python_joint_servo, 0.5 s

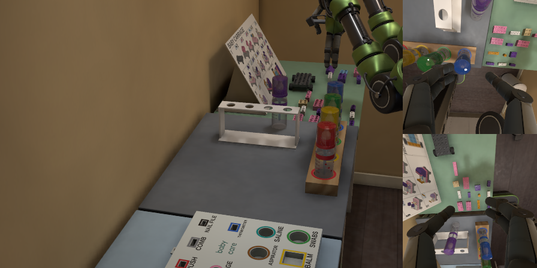R joints 49 22 115 32 -106 149, 440 -549 257, 1 2 -100, -100 0 -1, 55, tips 0 -37 145, 12 36 147, -12 36 147. L joints -52 31 100 24 -96 151, 404 -256 257, 2 -2 -100, 0 -100 2, 57, tips 0 38 146, 12 -37 147, -12 -36 147. Torso joints 643. Base. Camera 285 1402 831, 28 -85 -45, -96 -29 -5
right.servo_j([0.860, 0.389, 2.014, 0.555, -1.853, 2.595])
right.gripper.move(0.055)
right.move_thumb(0.000, -0.037, 0.145)
right.move_index(0.012, 0.036, 0.147)
right.move_middle(-0.012, 0.036, 0.147)
left.servo_j([-0.900, 0.546, 1.739, 0.411, -1.669, 2.632])
left.gripper.move(0.057)
left.move_thumb(0.000, 0.038, 0.146)
left.move_index(0.012, -0.037, 0.147)
left.move_middle(-0.012, -0.036, 0.147)
torso.move(0.643)
base.move(0.000, 0.000, 0.000)

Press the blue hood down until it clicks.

right.servo_j([0.859, 0.398, 2.003, 0.555, -1.853, 2.595])
right.gripper.move(0.056)
right.move_thumb(0.000, -0.036, 0.145)
right.move_index(0.012, 0.037, 0.147)
right.move_middle(-0.012, 0.036, 0.146)
left.servo_j([-0.891, 0.546, 1.741, 0.416, -1.675, 2.627])
left.gripper.move(0.058)
left.move_middle(-0.012, -0.037, 0.147)
